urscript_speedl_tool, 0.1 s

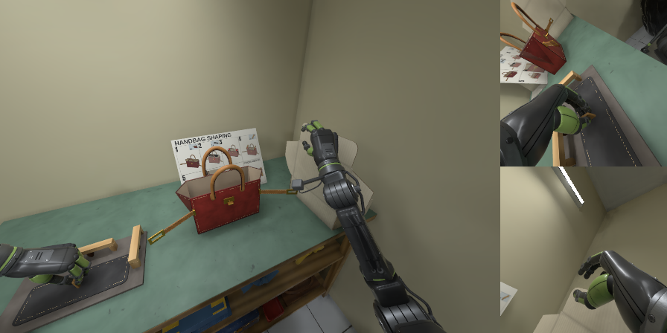R 186 203 526, -10 17 98, -2 -99 16, 30, tips 15 24 124, 24 69 125, 6 70 125, -10 40 66, -21 39 59. L -486 507 232, -5 99 10, -90 -1 -44, 2, tips 15 -39 124, 24 -56 125, 7 -56 125, -10 -40 63, -21 -39 57. Base. Camera 1371, 0 52 85, 100 0 0

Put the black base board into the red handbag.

speedl(in_tool([0.000, 0.000, 0.000, 0.00, 0.00, 0.00]), a=5) # right
rq_move(174) # right
set_thumb([0.000, 0.000, 0.000]) # right
set_index([0.000, 0.000, 0.000]) # right
set_middle([0.000, 0.000, 0.000]) # right
set_ring([0.000, 0.000, 0.000]) # right
set_little([0.000, 0.000, 0.000]) # right
speedl(in_tool([-0.014, 0.002, -0.116, 0.00, 0.00, 0.00]), a=5) # left
rq_move(254) # left
set_thumb([0.000, 0.000, 0.000]) # left
set_index([0.000, 0.000, 0.000]) # left
set_middle([0.000, 0.000, 0.000]) # left
set_ring([0.000, 0.000, 0.000]) # left
set_little([0.000, -0.010, -0.008]) # left
set_base([0.000, 0.000, 0.00])
